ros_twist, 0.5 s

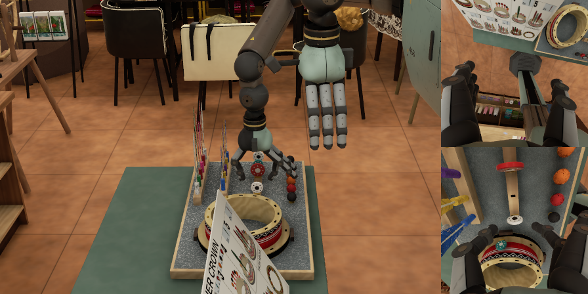R 463 -266 885, 0 0 -100, -99 13 0, 59, tips 0 -39 145, 23 102 129, 0 38 146, -23 103 129. L 388 214 1258, 0 0 -100, 0 -100 0, 126, tips 0 76 145, 23 -74 147, 0 -74 147, -23 -74 147. Base. Camera 589 1218 1727, -2 -89 -45, -100 5 -5

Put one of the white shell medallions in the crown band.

right_twist: {linear: {x: -0.001, y: 0.001, z: -0.046}, angular: {x: 0.00, y: 0.00, z: 0.00}}
right_gripper: {position: 0.038}
right_thumb: {thumb_x: 0.000, thumb_y: 0.024, thumb_z: 0.000}
right_index: {index_x: 0.000, index_y: 0.000, index_z: 0.000}
right_middle: {middle_x: 0.000, middle_y: -0.024, middle_z: 0.000}
right_ring: {ring_x: 0.000, ring_y: 0.000, ring_z: 0.000}
left_twist: {linear: {x: -0.001, y: 0.000, z: 0.000}, angular: {x: 0.00, y: 0.00, z: 0.00}}
left_gripper: {position: 0.126}
left_thumb: {thumb_x: 0.000, thumb_y: 0.000, thumb_z: 0.000}
left_index: {index_x: 0.000, index_y: 0.000, index_z: 0.000}
left_middle: {middle_x: 0.000, middle_y: 0.000, middle_z: 0.000}
left_ring: {ring_x: 0.000, ring_y: 0.000, ring_z: 0.000}
cmd_vel: {linear: {x: 0.000, y: 0.000}, angular: {z: 0.000}}
